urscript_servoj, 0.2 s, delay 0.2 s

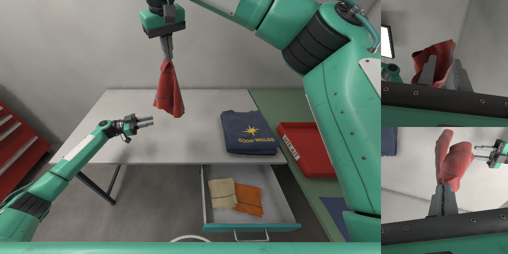R joints 113 3 -80 68 94 -102 37, 632 76 1309, 24 0 -97, -47 87 -12, 2. L joints 32 42 -34 82 143 -58 -90, 654 202 994, 23 -97 7, 97 23 -1, 29. Torso joints 676. Base. Head 0 45. Camera 138 2 1469, 70 0 -71, 0 -100 0
servoj([1.9705, 0.0475, -1.4017, 1.1858, 1.6465, -1.7877, 0.6506]) # right
rq_move(249) # right
servoj([0.5599, 0.7283, -0.5997, 1.4291, 2.5036, -1.0075, -1.5759]) # left
rq_move(188) # left
set_torso([0.676])
set_base([0.000, 0.000, 0.0000])
set_head([0.0010, 0.7849])

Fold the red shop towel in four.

servoj([1.9773, 0.0438, -1.4029, 1.1820, 1.6536, -1.7959, 0.9271]) # right
rq_move(255) # right
servoj([0.5301, 0.6659, -0.5332, 1.4037, 2.4690, -1.0390, -1.5725]) # left
set_head([0.0010, 0.7861])
